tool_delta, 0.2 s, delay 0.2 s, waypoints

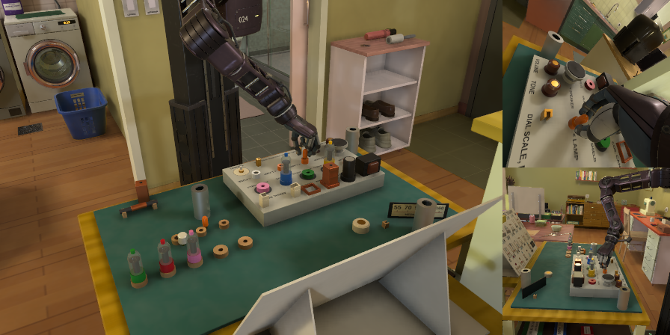R 133 550 1067, 0 100 0, 98 0 -19, 16, tips 12 25 105, 20 53 105, 5 54 105, -8 35 49, -19 34 45. Base. Camera 640, -2 49 87, 100 4 0

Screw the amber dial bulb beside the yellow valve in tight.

R501502499499500399502t500500500i500502501m500500500r500498504l501499503 B500500500
